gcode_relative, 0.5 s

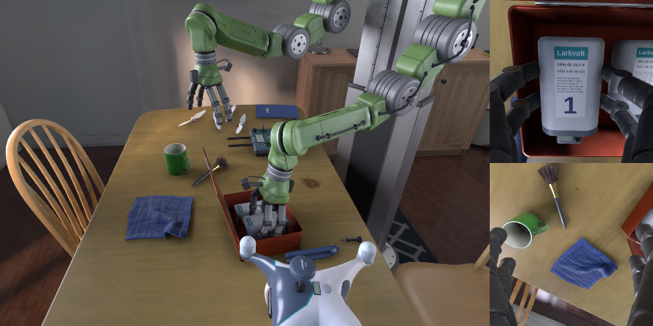R 490 -275 264, 0 0 -100, 0 100 0, 126, tips 18 -74 147, 18 74 147, -18 74 147, -18 -74 147. L 565 39 72, 20 -11 -97, -46 -89 1, 57, tips 18 35 146, 18 -37 146, -18 -38 147, -18 36 146. Camera 1032 475 672, -57 -62 -54, -74 68 0

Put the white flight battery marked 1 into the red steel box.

T2 G91 G1 X-2.6 Y-5.2 Z-24.4 A0.0 B0.0 C0.0 S42.0
T2 M100 (thumb) 0.0 3.7 2.1
T2 M100 (index) 0.0 -4.3 3.3
T2 M100 (middle) 0.0 -4.8 2.9
T2 M100 (ring) 0.0 5.0 3.5
